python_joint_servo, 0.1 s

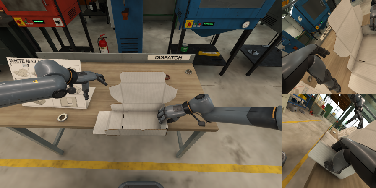R joints 53 69 -97 95 -16 35 60, 449 -131 845, 1 28 -96, 2 96 28, 14, tips 18 35 122, 25 65 125, 6 66 124, -14 66 120. L joints 58 93 -76 127 69 -27 23, 542 229 1001, 6 -5 -100, -80 60 -8, 96, tips 17 13 122, 29 -106 124, 6 -107 125, -18 -107 121. Torso joints 714. Base. Head 0 50. Camera 128 1 1464, 64 0 -77, 0 -100 0
right.servo_j([0.923, 1.212, -1.699, 1.659, -0.280, 0.606, 1.050])
right.gripper.move(0.014)
right.move_thumb(0.018, 0.035, 0.122)
right.move_index(0.025, 0.065, 0.125)
right.move_middle(0.006, 0.066, 0.124)
right.move_ring(-0.014, 0.066, 0.120)
left.servo_j([1.021, 1.619, -1.335, 2.209, 1.204, -0.478, 0.401])
left.gripper.move(0.096)
left.move_thumb(0.017, 0.013, 0.122)
left.move_index(0.029, -0.106, 0.124)
left.move_middle(0.006, -0.107, 0.125)
left.move_ring(-0.018, -0.107, 0.121)
torso.move(0.714)
base.move(0.000, 0.000, 0.000)
head.move(0.000, 0.872)

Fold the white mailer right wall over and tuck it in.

right.servo_j([1.057, 1.193, -1.820, 1.685, -0.399, 0.513, 1.213])
right.gripper.move(0.000)
right.move_thumb(0.020, 0.056, 0.113)
right.move_index(0.024, 0.050, 0.120)
right.move_middle(0.006, 0.059, 0.121)
right.move_ring(-0.014, 0.064, 0.120)
left.servo_j([1.020, 1.616, -1.336, 2.204, 1.206, -0.477, 0.399])
left.move_thumb(0.017, 0.012, 0.123)
left.move_ring(-0.018, -0.106, 0.121)
